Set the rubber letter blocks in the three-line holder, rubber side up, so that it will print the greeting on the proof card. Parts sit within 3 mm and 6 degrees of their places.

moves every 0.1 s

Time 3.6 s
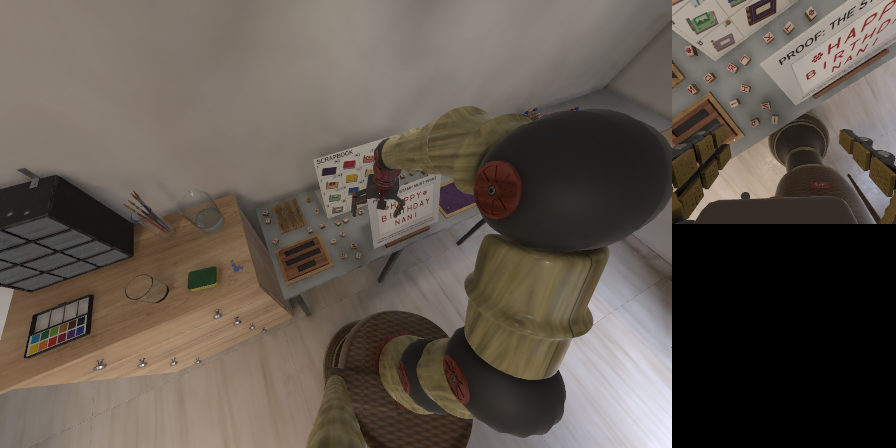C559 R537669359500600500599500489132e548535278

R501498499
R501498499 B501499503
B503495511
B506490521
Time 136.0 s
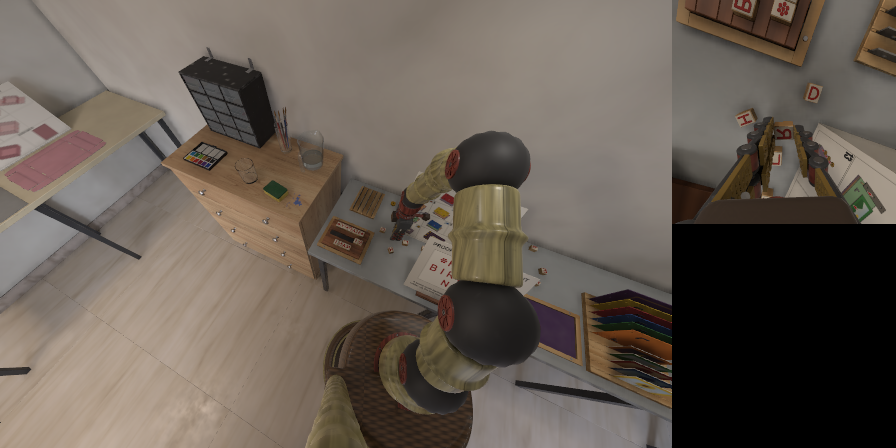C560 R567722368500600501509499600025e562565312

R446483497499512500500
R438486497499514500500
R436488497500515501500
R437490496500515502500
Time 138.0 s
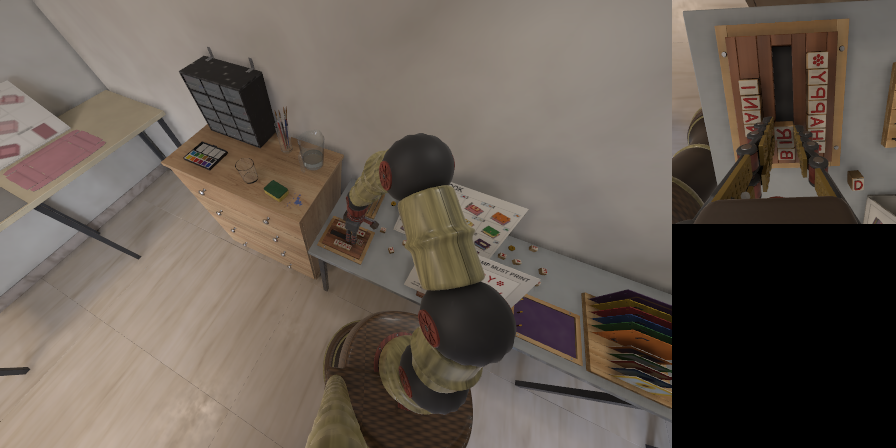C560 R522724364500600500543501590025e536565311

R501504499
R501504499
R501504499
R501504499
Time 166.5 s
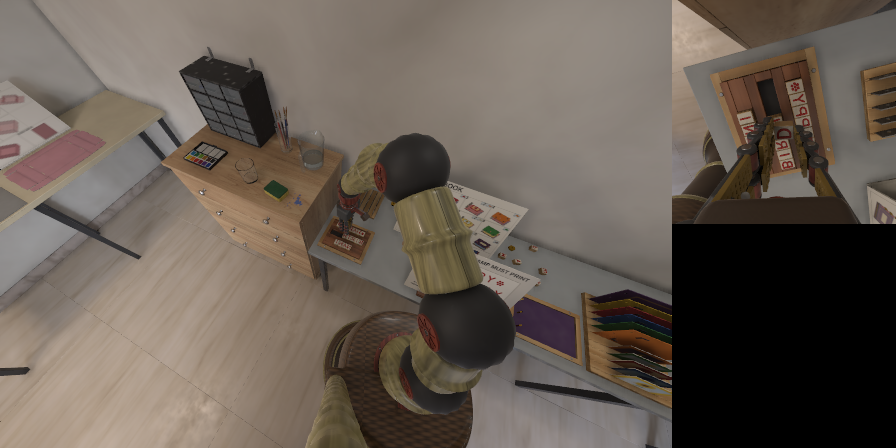C559 R513716372500600500556500583025e533564310

R478509496500480501500
R489512498500489501500
R497512498
R500507498
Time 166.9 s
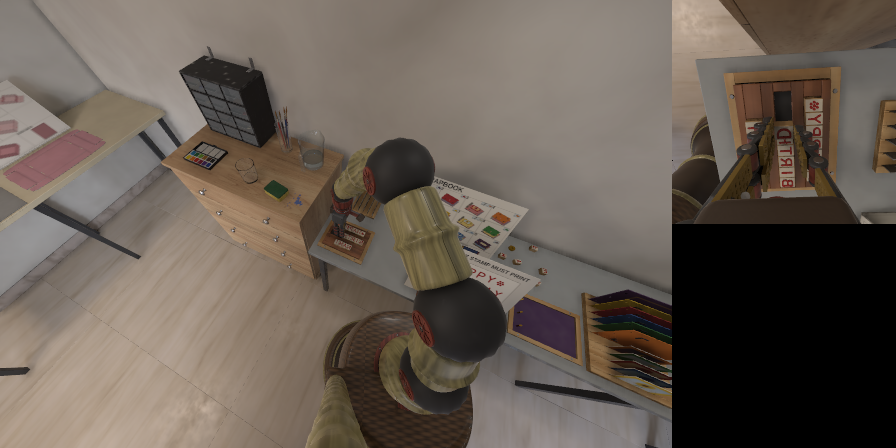C560 R509721371500600500544500590025e529568311

R500500499501500500500
hold
R501498498
hold
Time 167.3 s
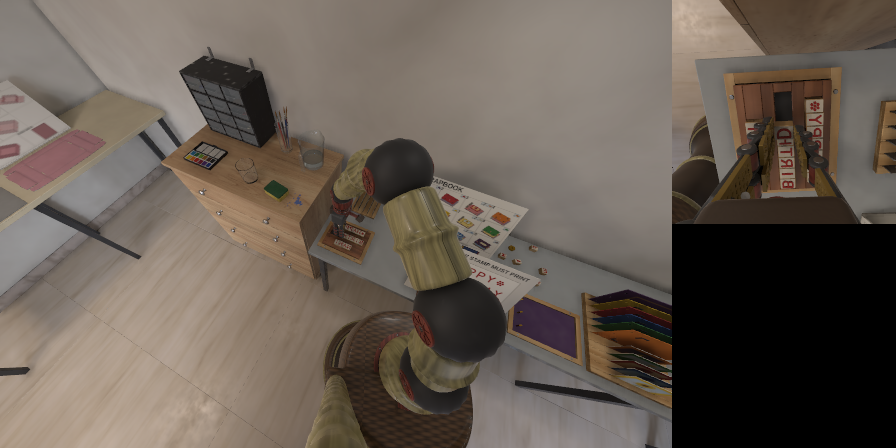C559 R508721371500600500544500590025e529568311

R502500499
R502500499500499500500
R501502498
R501503498
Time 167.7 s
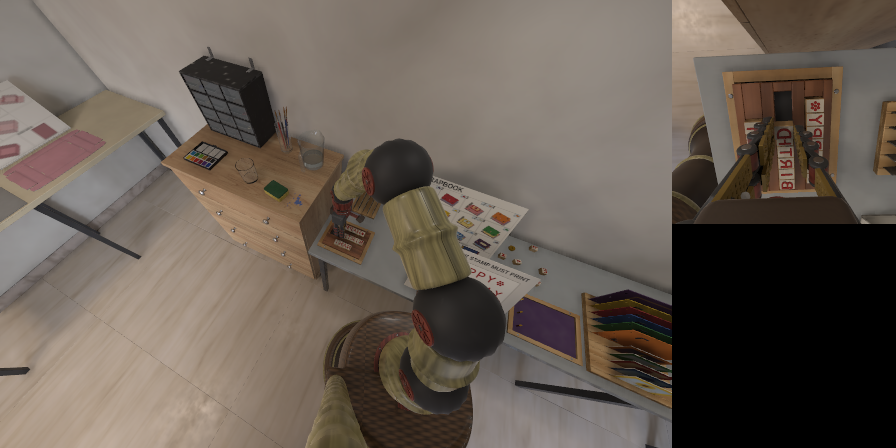C560 R509722371500600500543500590025e529568312

R501505498
R501504499
R500504499
R500504499
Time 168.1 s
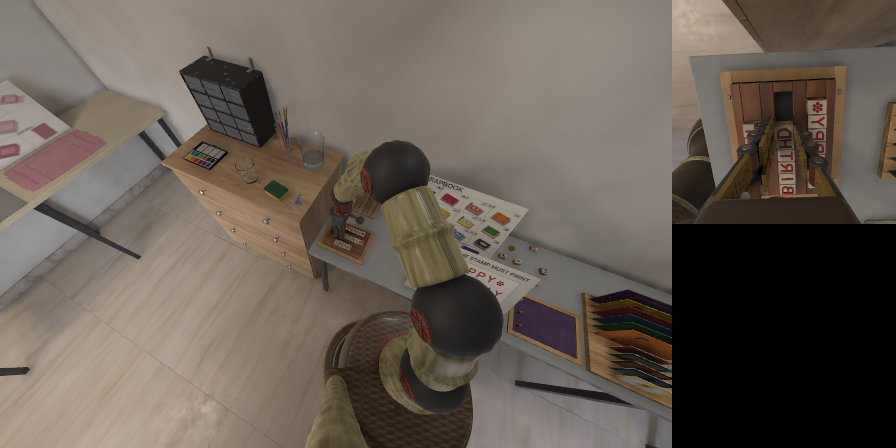C560 R509725371500600500543500590025e529570313

R501504499
R502504499
R502504498
R502504498
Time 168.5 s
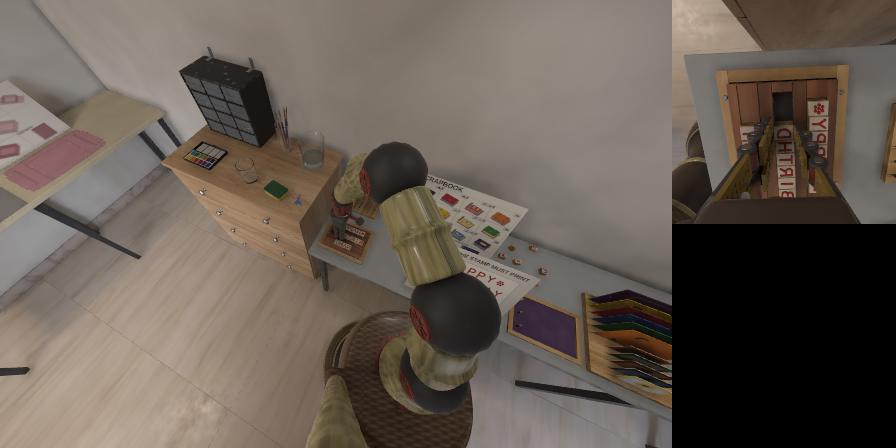C560 R509728371500600500543500590025e528572314

R501503498
R501501498
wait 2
R501498499
hold
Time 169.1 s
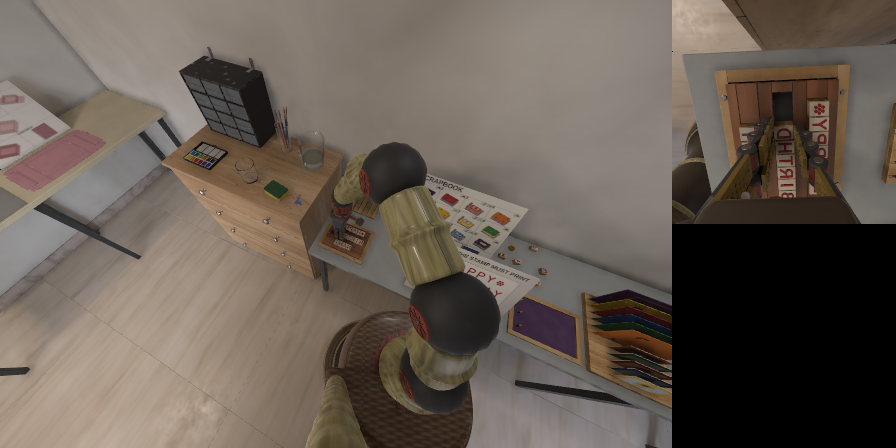C560 R509728371500600500543500590025e528572314

hold
hold
R501498499501500500510
R501498499500500500506
R501498499500500500500
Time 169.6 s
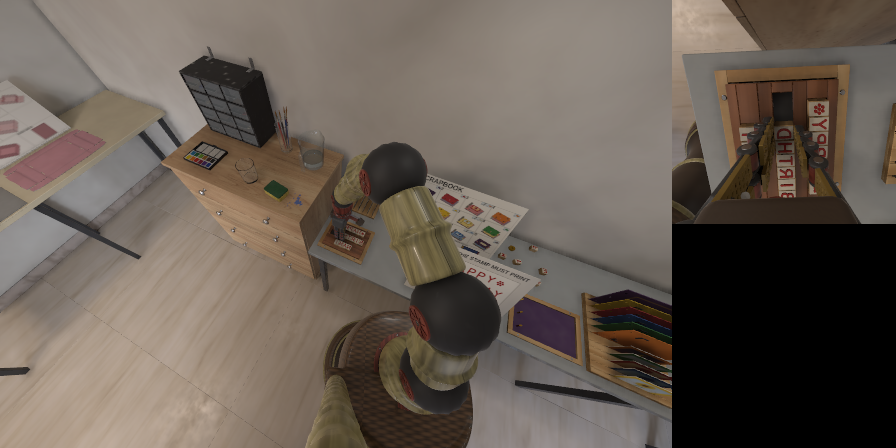C560 R509728371500600500543500590026e528572314

hold
R501496499
R501490498
R503481497499500500506
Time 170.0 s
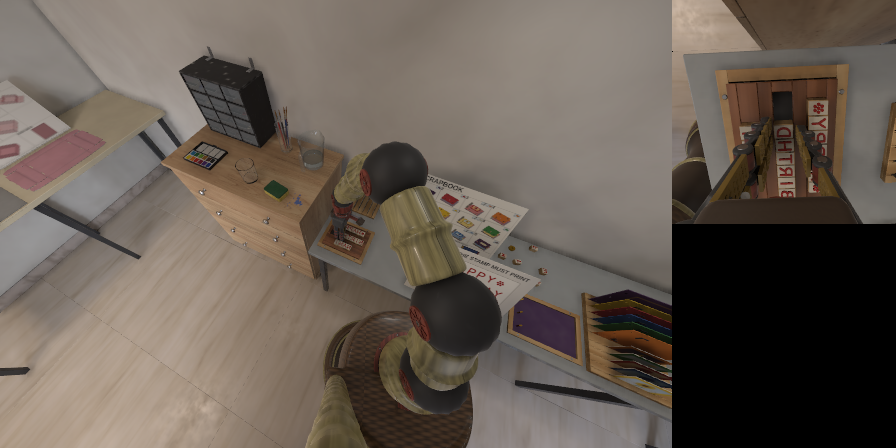C560 R509727370500600500543499590031e529571313

R511471496499501500500
R523464494499503500500
R540465491499505499500
R553469491499507498500
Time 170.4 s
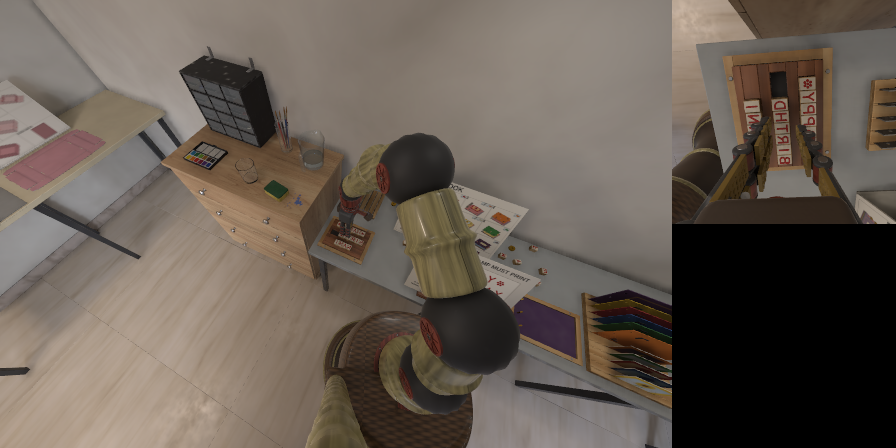C560 R518714368501600499547500588034e536561307

R561476491499508498500
R564482491499508498500
R565487490499508498500
R566490490499508498500
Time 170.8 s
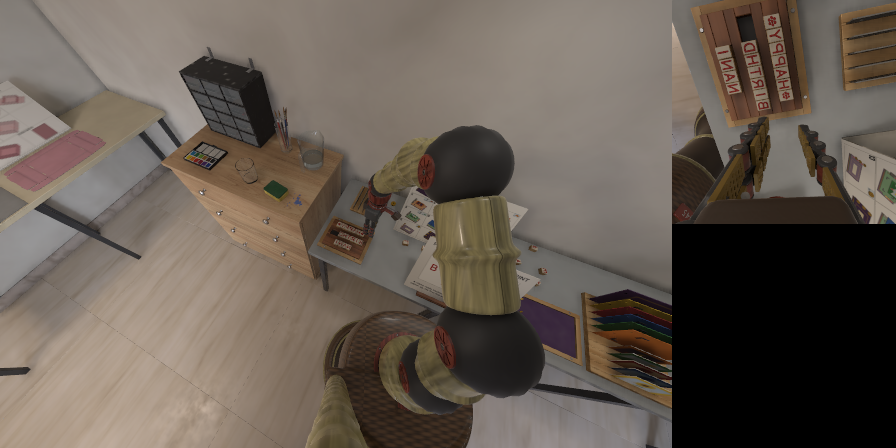C559 R544706365502600498556500583038e548555301

R566492490499508498500
R567493490499508498500
R567494490499509498500
R567496489498509498500
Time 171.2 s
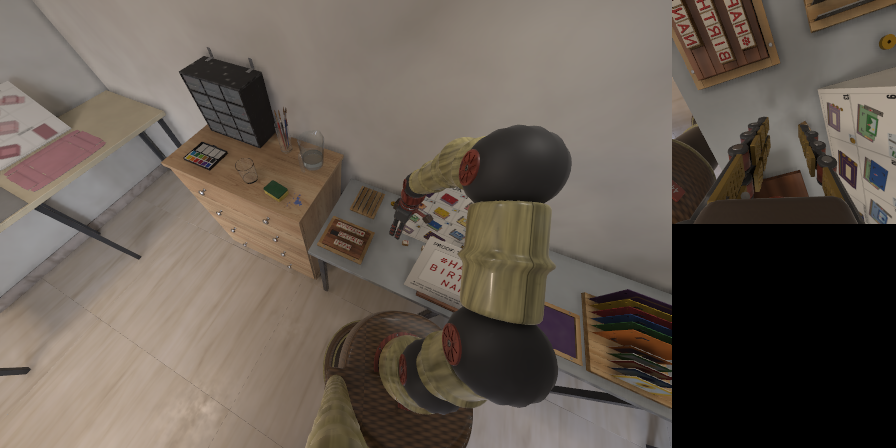C559 R571704362503600497566501575038e561553298

R567497488498509498500
R567498488499510498500
R566498487500511498500
R565499486499511498500
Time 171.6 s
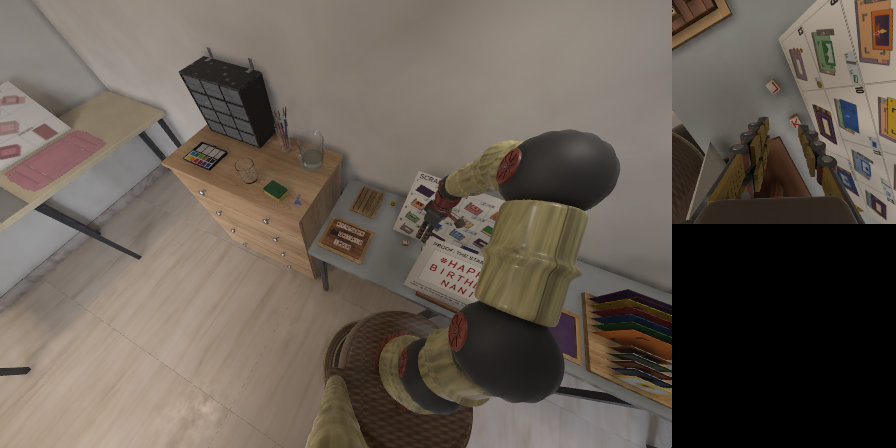C559 R598703357503600495576501565038e573554297

R565500485499511498500
R565501484499512498500
R564501482499513498500
R563502481500513499500
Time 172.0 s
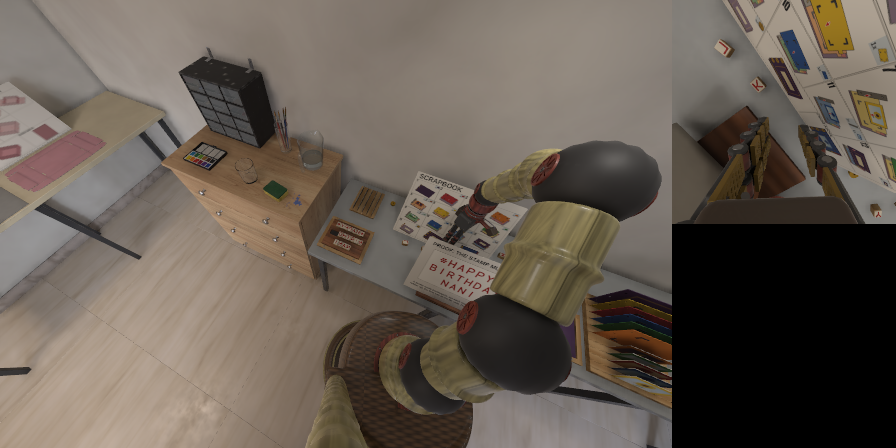C559 R625704351502600493586501551038e587557296

R563502482500514499500
R562503481500515499500
R561504481500515499500
R561505482501516499500
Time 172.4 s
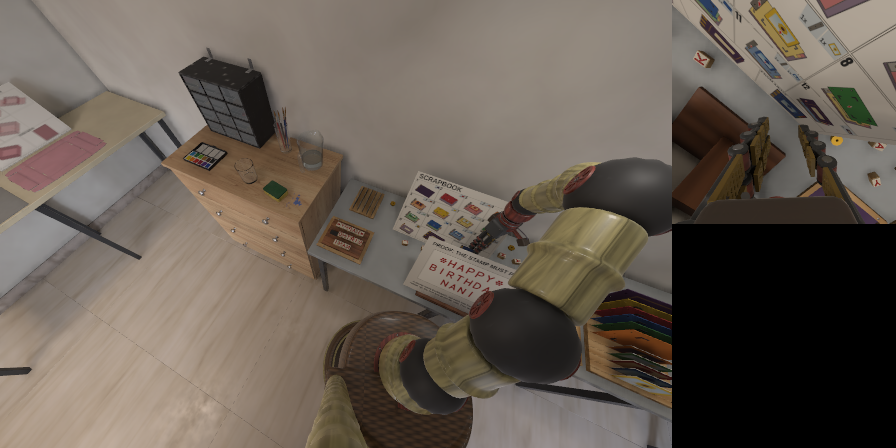C559 R648705345501600493594502534038e601562293

R562504485502516499500
R562505487502516499500
R561507490503516499500
R561511495503516498500
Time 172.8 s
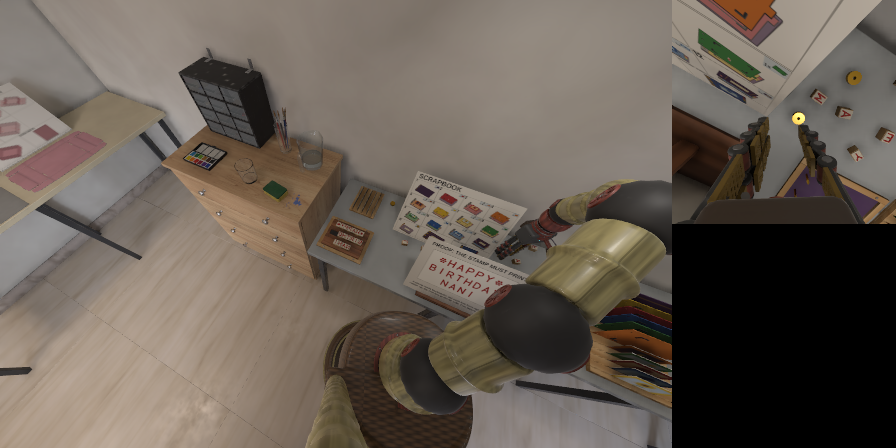C559 R677708339498600497600502509038e615570291

R559518499503515498500
R554525502502513499500
R543530503501510499500
R530529504500506498500
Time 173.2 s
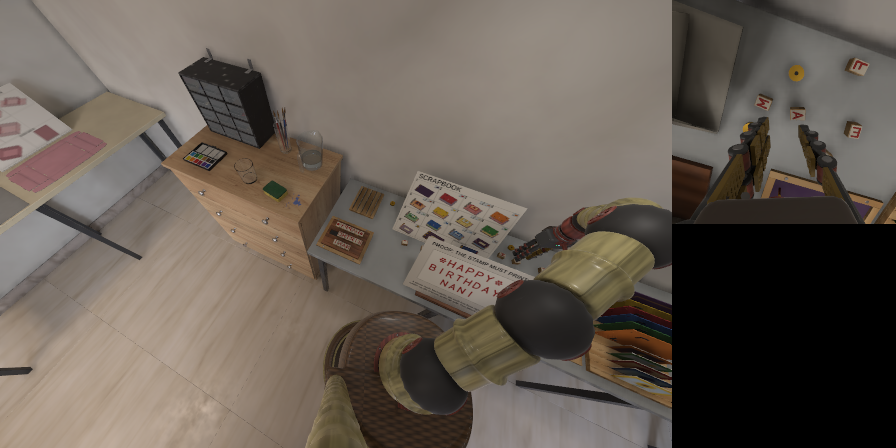C559 R699718340498600499599502490038e629587292

R515523502500503498500
R505515501
R500507500
hold
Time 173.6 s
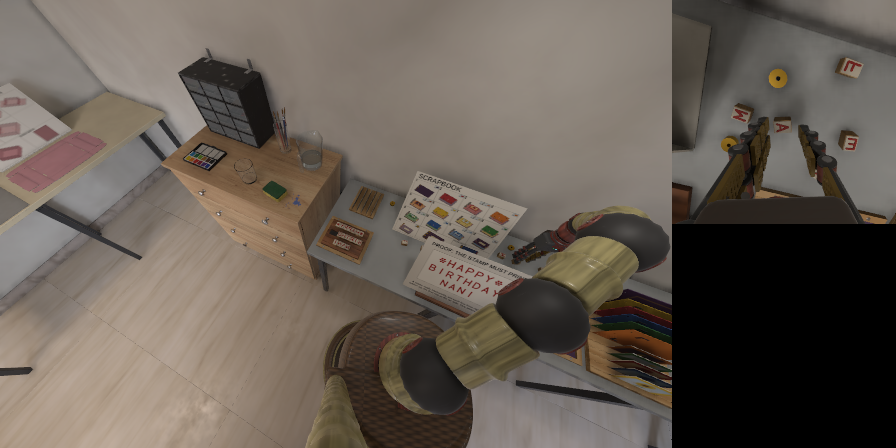C559 R703726340499600499599501487038e633594294

hold
hold
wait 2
R498497499
hold
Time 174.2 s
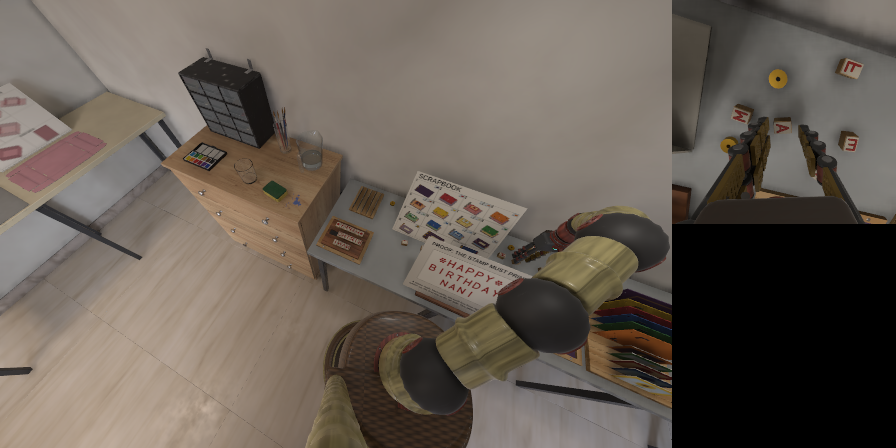C559 R703726340499600499599501488038e633594294

hold
hold
R498502499
R497506499501501499500
R497509499
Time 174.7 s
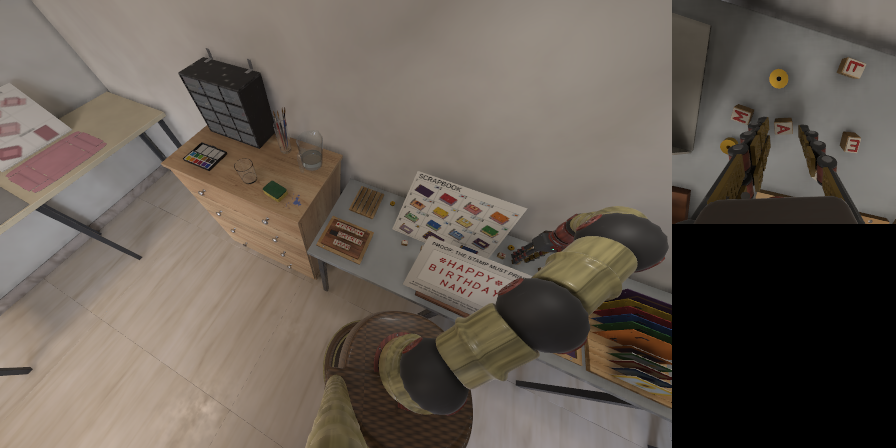C559 R703728340500600499599500487038e633595294

R498508500
R498507499
R499504499500500500482
R499501499
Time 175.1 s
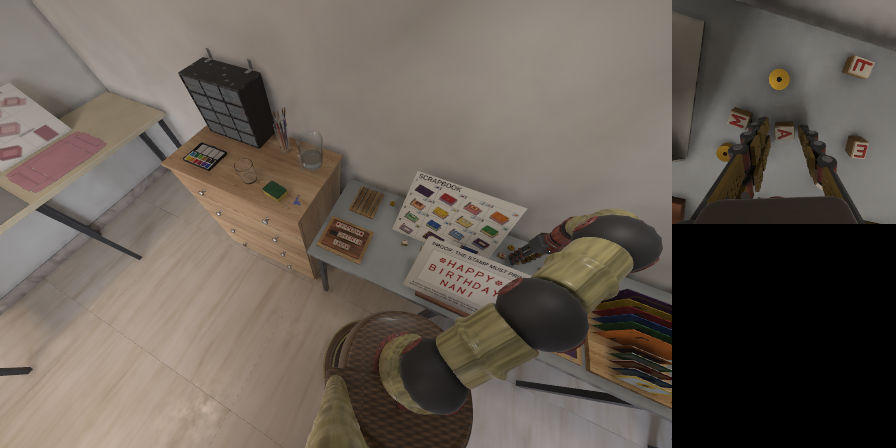C559 R702731340500600500599500487038e633597294

R499499499
hold
hold
hold
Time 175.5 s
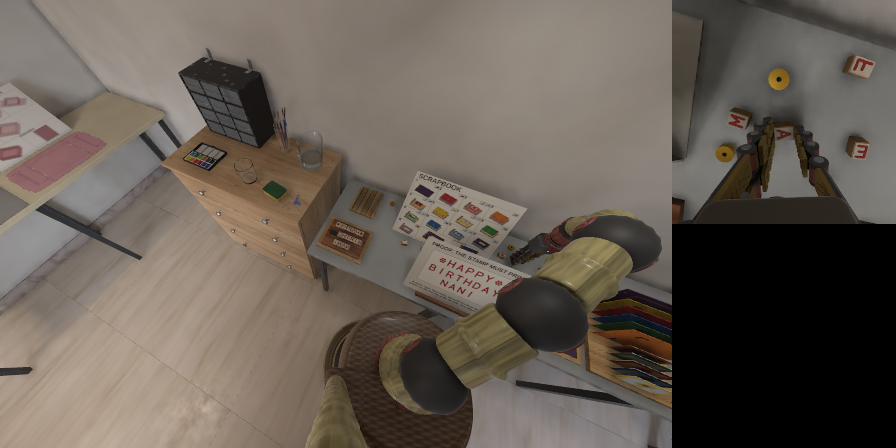C559 R703731341500600500599500487026e634597294

hold
hold
R499497499
R499490499
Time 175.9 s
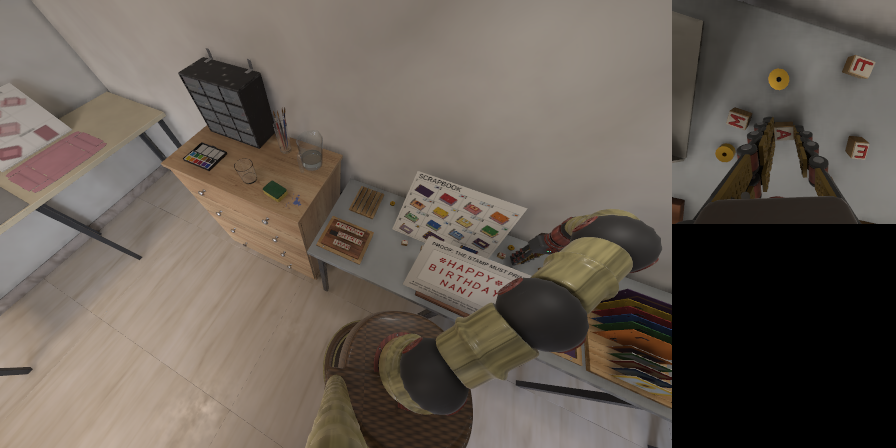C559 R702731340500600500599500487025e633597294

R497481499
R488471497500498500500
R476467494499496500500
R461466492496494501500
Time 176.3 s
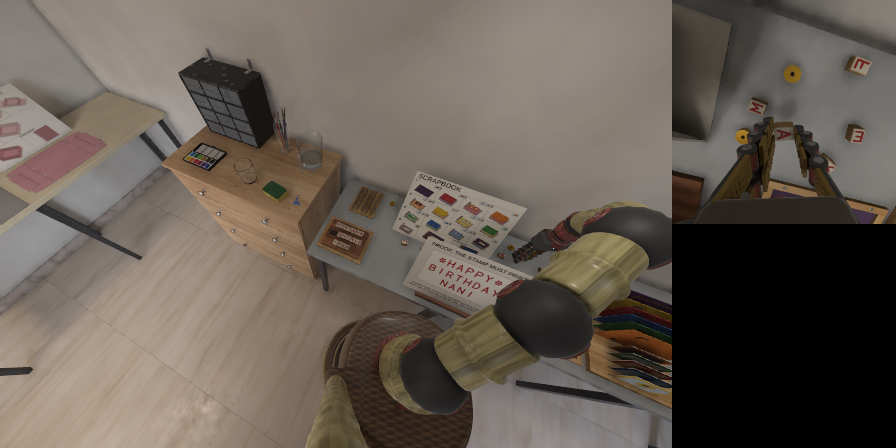C559 R696720339501600499600499490025e628587293

R449468491493492501500
R441474493493491501500
R437479497494490501500
R435486503495489501500
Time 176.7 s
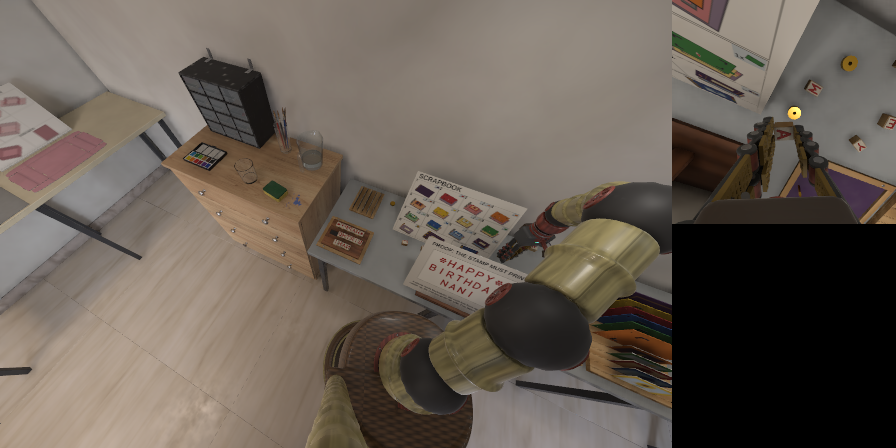C559 R672710337502600491600499504025e615571293

R435490509496488501500
R434494513498488501500
R434496516500488501500
R435498518502488502500
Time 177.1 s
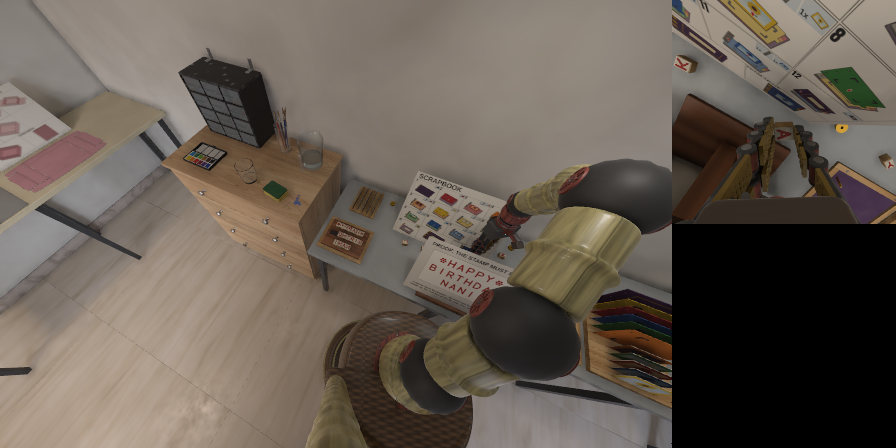C559 R645708343504599489598499522025e600563295

R436500519502488502500
R436500520502488502500
R435500520502488502500
R435500519502488502500
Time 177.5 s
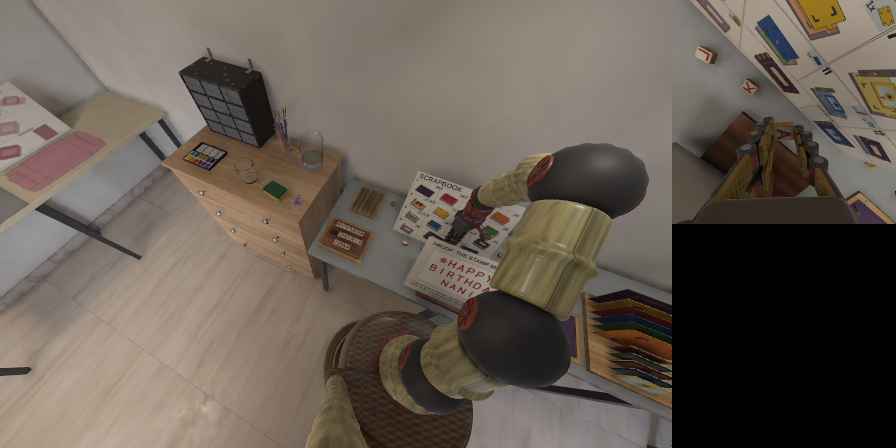C559 R619709351504600492592499538025e586559298

R435500518502488502500
R434498517502488502500
R434498515502489502500
R433498513501489502500
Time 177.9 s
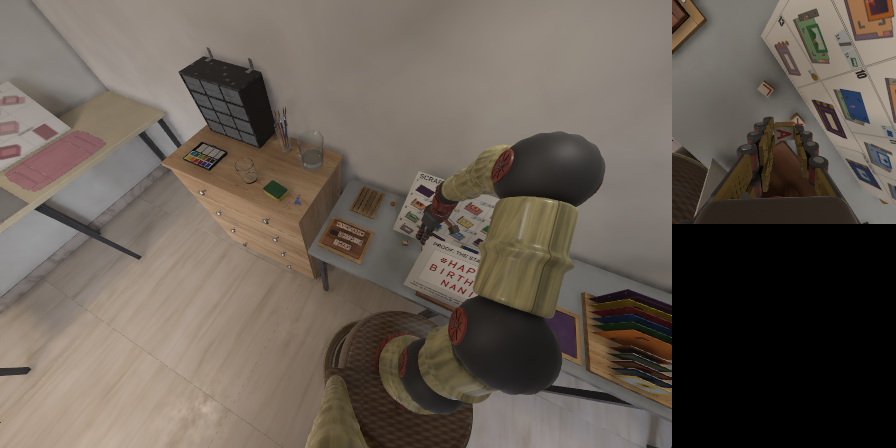C559 R595709357504600495586499551025e573556300

R433498513501489502500
R433497513501489502500
R434497512501489502500
R434498511501489502500
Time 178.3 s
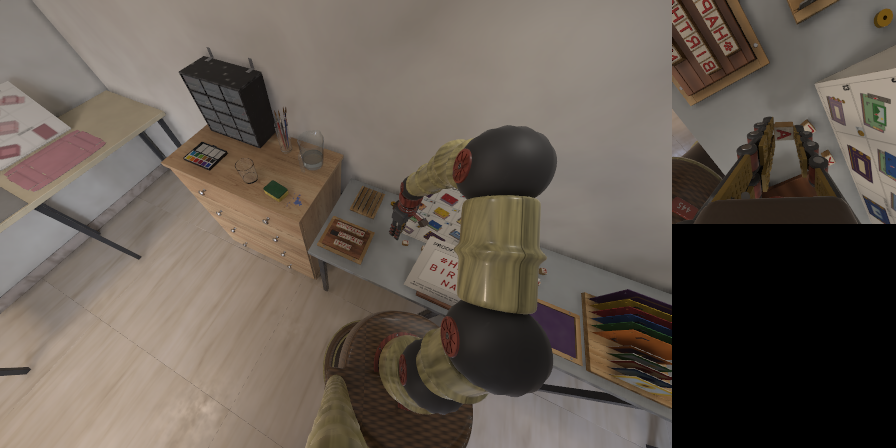C559 R568708362504600496577499564025e559556302

R434499511501490502500
R434501511501489502500
R434503511501489502500
R435506511501488502500
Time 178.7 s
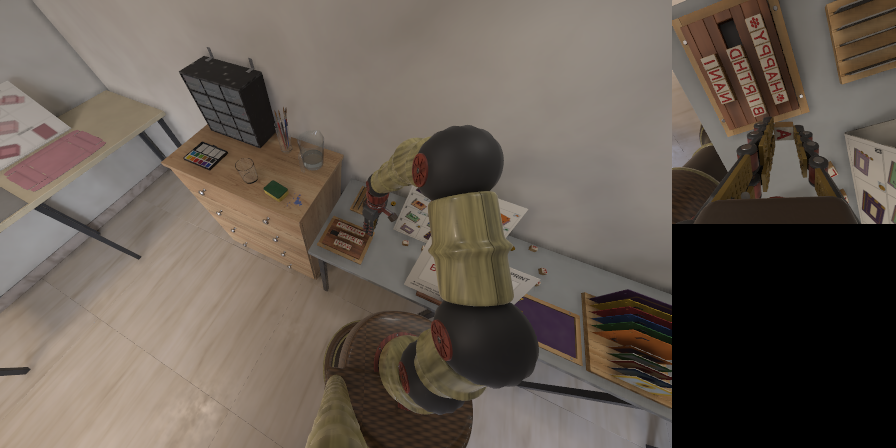C559 R537710368504600498564499577025e546557305

R436509511501488502500
R437512511501488503500
R440515511501488503500
R451515510501489503500
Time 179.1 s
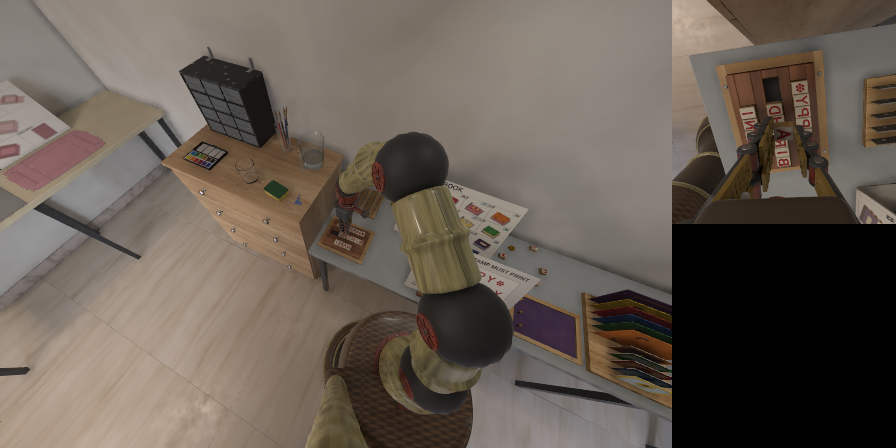C560 R512715372502600499550500587025e532563309

R463515508501492503500
R479514505501495502500
R492513502
R499507500
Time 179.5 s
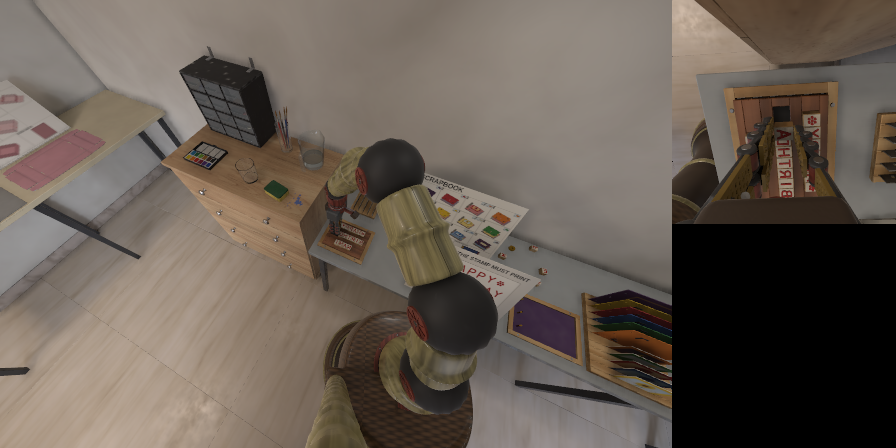C560 R504722374501600499544500590025e527569313

hold
hold
hold
hold
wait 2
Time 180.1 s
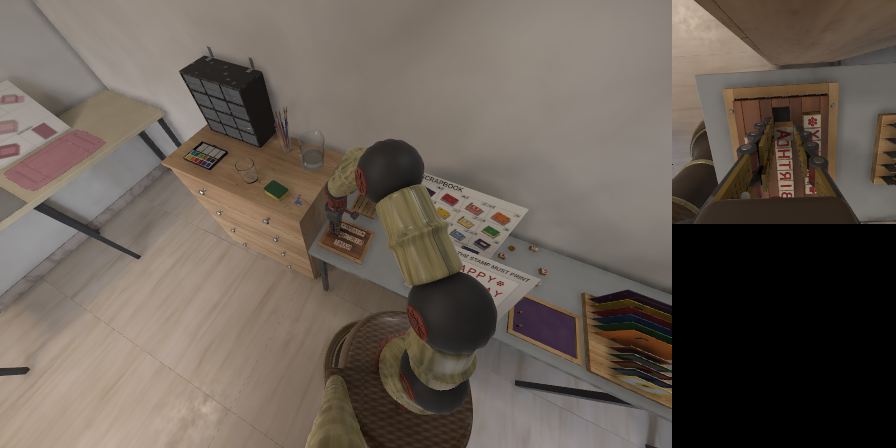C560 R504722374501600500544500590025e526570313

R502498499
hold
hold
hold
R501499498500499501500
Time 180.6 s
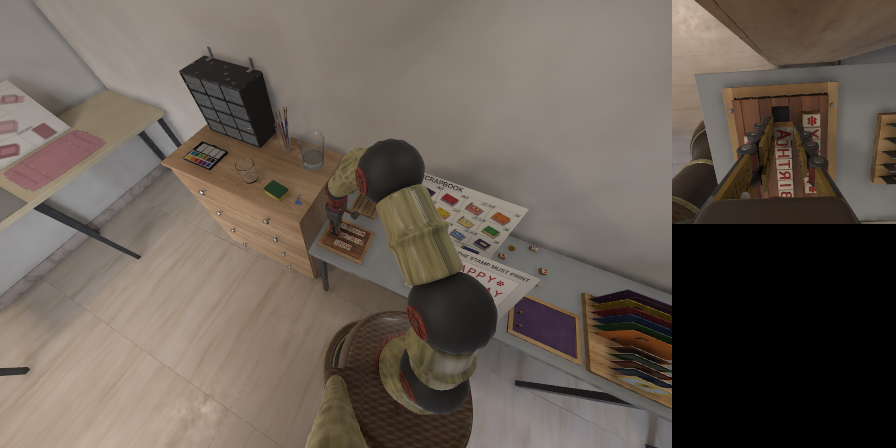C560 R504722374501600500544500590025e527570313

R501500495
R501501495501499501500
R501502496
R501504498
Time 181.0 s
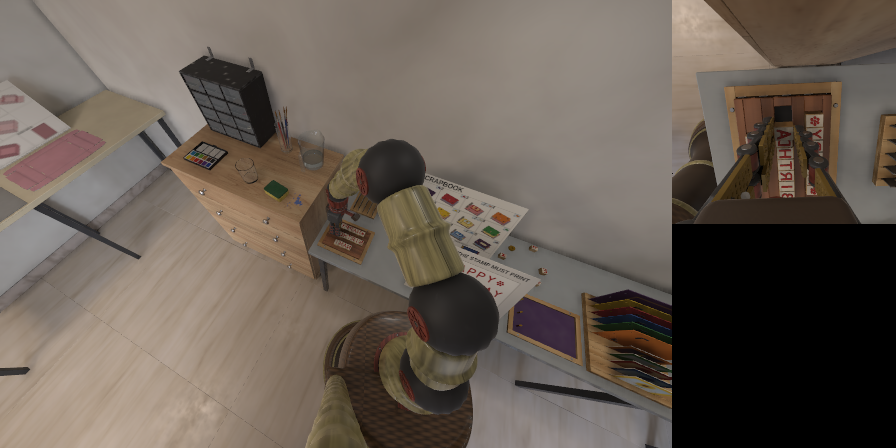C560 R504723373499600501543500590025e527570313

R501505498
R501505499
R501504499
R501504499
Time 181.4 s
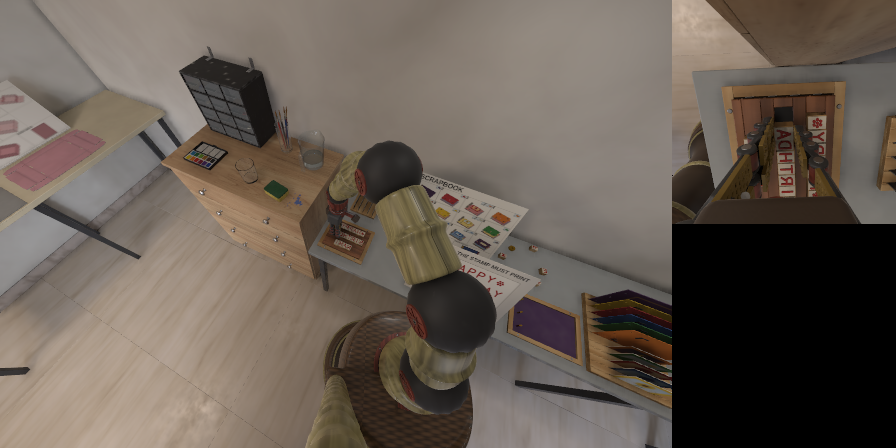C560 R504726373499600500543500590025e526571314

R501504499
R501504499
R502504498
R502503498
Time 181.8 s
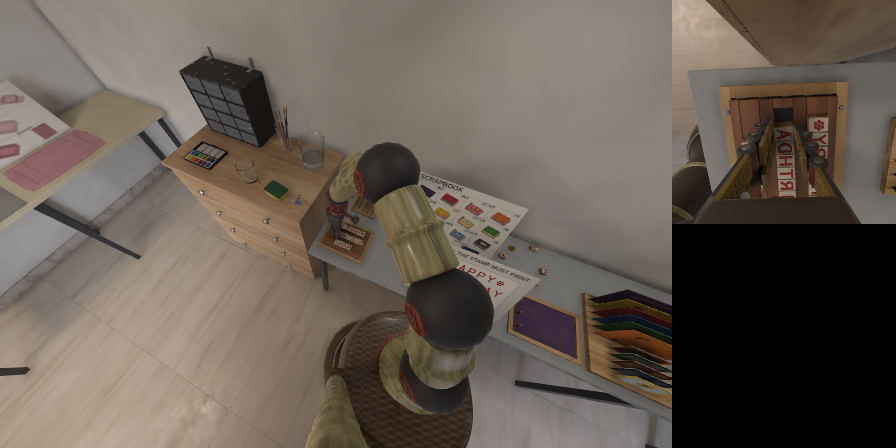C560 R504728373499600500543500590025e526573315

hold
hold
R501500498500500500510
R501500498500500500506
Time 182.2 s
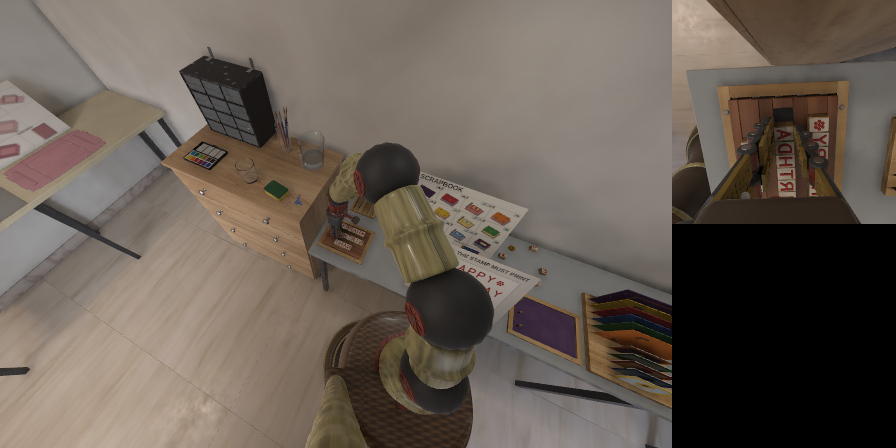C560 R504728373499600501543500590025e526573316

hold
hold
R501496499
R501489499
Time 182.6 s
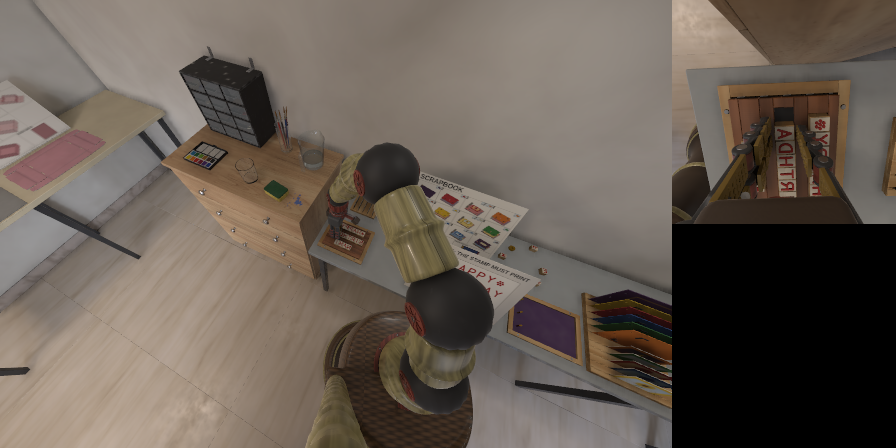C560 R505728372499600500543500590031e526573315

R503480499500500500505
R512473498499501499500
R525470496499503498500
R541471494499508498500
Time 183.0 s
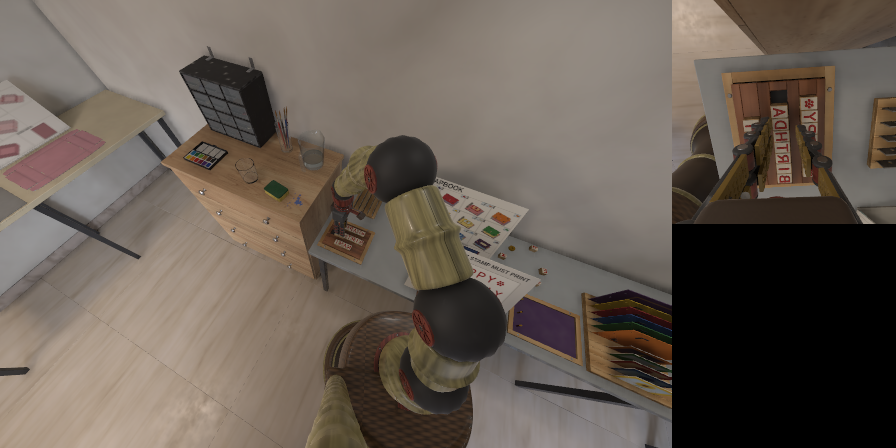C560 R512717372501600500546500589032e530566311

R553473491499514498500
R560478488499519498500
R561482487499521498500
R561486486498521499500
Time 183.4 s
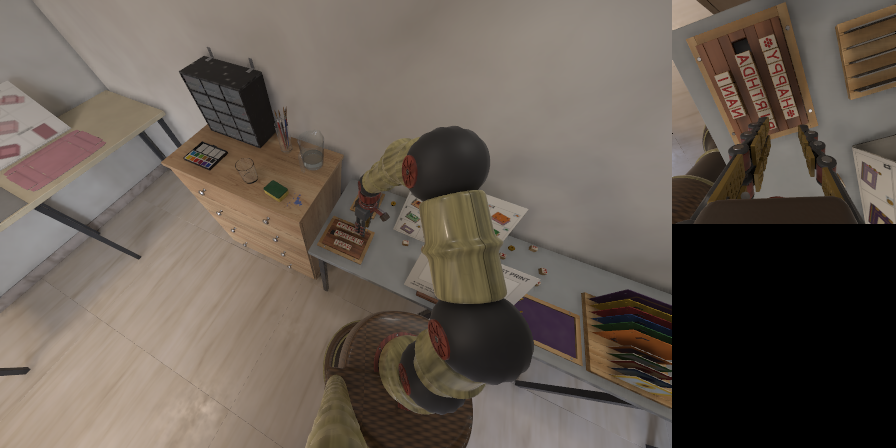C559 R536709368502600498568500573038e542558305

R562488486498521499500
R563491486499521498500
R563492485499521498500
R563493484499521499500
